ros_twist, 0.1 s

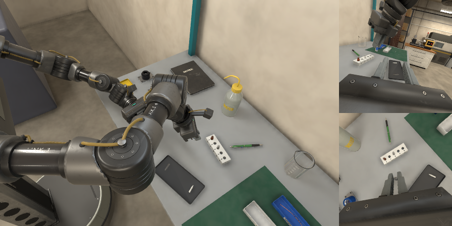R 654 -382 136, 39 -19 -90, -44 -90 -1, 11. L 539 -255 135, 18 -98 0, -98 -18 0, 40. Camera 343 -683 822, 33 51 -80, 85 -53 1

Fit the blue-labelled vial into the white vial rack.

right_twist: {linear: {x: 0.118, y: -0.092, z: -0.044}, angular: {x: 0.03, y: 0.03, z: -0.71}}
right_gripper: {position: 0.009}
left_twist: {linear: {x: 0.000, y: 0.000, z: 0.000}, angular: {x: 0.00, y: 0.00, z: 0.00}}
left_gripper: {position: 0.040}
